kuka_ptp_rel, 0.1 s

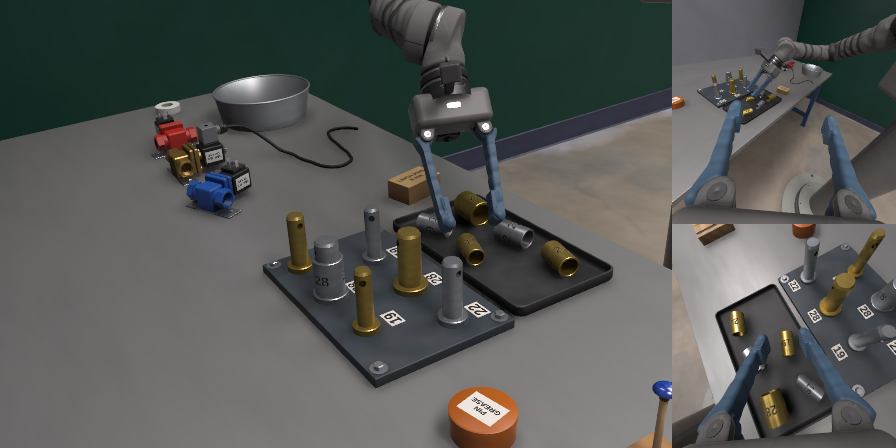R joints 30 59 -42 112 -135 62 -15, 564 -255 61, 51 40 -77, 62 -79 0, 46. L joints 13 37 -5 121 -98 90 -76, 412 108 243, 3 -97 -24, -100 -3 1, 124. Camera 1342 37 481, -75 -48 -45, -50 86 -8

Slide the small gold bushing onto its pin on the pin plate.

R: PTP_REL {A1 -0.25, A2 -0.68, A3 -0.32, A4 -0.78, A5 -0.39, A6 -0.57, A7 -0.10}
R: GRIP(36.4)
